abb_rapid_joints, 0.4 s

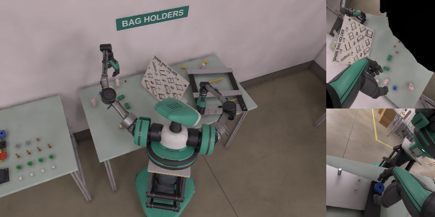R joints 104 33 -108 71 119 -106 -145, 495 -211 47, 0 1 -100, -100 -2 0, 43, tips 15 18 124, 24 76 125, 6 76 125, -10 40 66, -22 40 59. L joints 146 55 -116 50 112 -115 -90, 477 516 356, -4 46 -89, -7 89 46, 44, tips 15 -17 125, 21 -76 125, 4 -76 125, -12 -77 122, -27 -79 109. Torso joints 196. Base. Camera -754 53 1652, 60 3 -80, 12 -99 6
T_ROB_R: MoveAbsJ [104.1,33.4,-107.8,70.5,119.5,-106.4,-144.9], vmax, fine, tool0;
T_ROB_R: g_MoveTo 42.7;
T_ROB_R: Set_thumb [15.1,18.0,123.9];
T_ROB_R: Set_index [23.6,75.7,125.5];
T_ROB_R: Set_middle [6.2,75.6,125.1];
T_ROB_R: Set_ring [-9.9,40.1,65.9];
T_ROB_R: Set_little [-21.6,39.5,59.3];
T_ROB_L: MoveAbsJ [145.8,55.2,-116.3,49.6,111.7,-115.3,-89.7], vmax, fine, tool0;
T_ROB_L: g_MoveTo 43.9;
T_ROB_L: Set_thumb [14.9,-17.1,124.7];
T_ROB_L: Set_index [21.1,-75.9,125.3];
T_ROB_L: Set_middle [3.8,-76.1,125.0];
T_ROB_L: Set_ring [-12.3,-76.8,121.8];
T_ROB_L: Set_little [-27.4,-78.9,109.2];
Set_torso [196.1];
Set_base [0.0,0.0,0.0];

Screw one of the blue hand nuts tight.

T_ROB_R: MoveAbsJ [104.1,33.4,-107.8,70.4,119.5,-106.4,-144.9], vmax, fine, tool0;
T_ROB_R: g_MoveTo 12.7;
T_ROB_R: Set_thumb [16.1,31.9,122.3];
T_ROB_R: Set_index [23.0,62.3,123.9];
T_ROB_R: Set_middle [6.3,63.0,123.9];
T_ROB_R: Set_ring [-9.9,40.0,65.8];
T_ROB_R: Set_little [-21.7,39.7,58.8];
T_ROB_L: MoveAbsJ [145.7,55.1,-116.3,49.5,111.7,-115.3,-89.8], vmax, fine, tool0;
